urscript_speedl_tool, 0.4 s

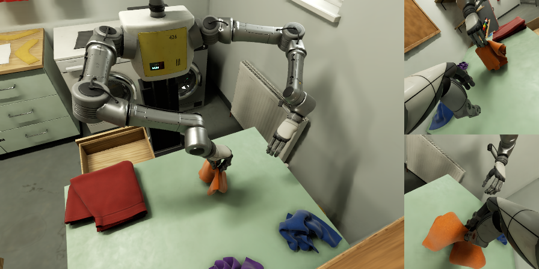R 101 769 508, 1 100 -6, 91 1 40, 5, tips 16 33 135, 26 52 135, 7 55 137, -11 52 132. L 358 776 611, -11 99 -13, 59 17 79, 50, tips 13 -18 134, 25 -84 135, 7 -84 135, -11 -84 132. Base. Camera 1748, 3 75 66, 100 -5 0

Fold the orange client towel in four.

speedl(in_tool([0.043, -0.098, -0.043, 0.08, 0.00, 0.00]), a=5) # right
rq_move(254) # right
set_thumb([0.000, 0.000, 0.000]) # right
set_index([0.000, 0.000, 0.000]) # right
set_middle([0.000, 0.000, 0.000]) # right
set_ring([0.000, 0.000, 0.000]) # right
speedl(in_tool([0.011, 0.006, 0.001, 0.00, 0.00, 0.00]), a=5) # left
rq_move(132) # left
set_thumb([0.000, 0.000, 0.000]) # left
set_index([0.000, 0.000, 0.000]) # left
set_middle([0.000, 0.000, 0.000]) # left
set_ring([0.000, 0.000, 0.000]) # left
set_base([0.000, 0.000, 0.000])
